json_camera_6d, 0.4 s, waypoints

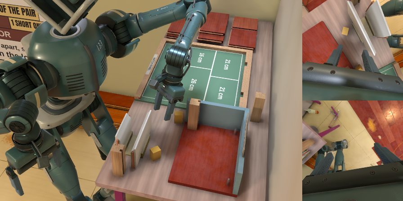R -290 196 964, -1 76 64, -65 49 -58, 110. L 38 38 1260, -20 83 52, -53 -54 65, 53. Base. Camera 1012, 0 -76 -65
{"right": {"position": [-0.290, 0.196, 0.964], "rotation": [0.757, 0.425, -0.496, -0.653, 0.485, -0.582], "gripper": 0.110}, "left": {"position": [0.038, 0.038, 1.260], "rotation": [-0.820, 0.144, -0.554, -0.535, -0.538, 0.651], "gripper": 0.053}, "base": [0.000, 0.000, 0.000]}

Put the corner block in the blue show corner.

{"right": {"position": [-0.290, 0.196, 0.964], "rotation": [0.757, 0.425, -0.496, -0.653, 0.486, -0.581], "gripper": 0.110}, "left": {"position": [-0.038, 0.079, 1.212], "rotation": [-0.993, -0.029, -0.113, -0.068, -0.641, 0.764], "gripper": 0.056}, "base": [0.000, 0.000, 0.000]}
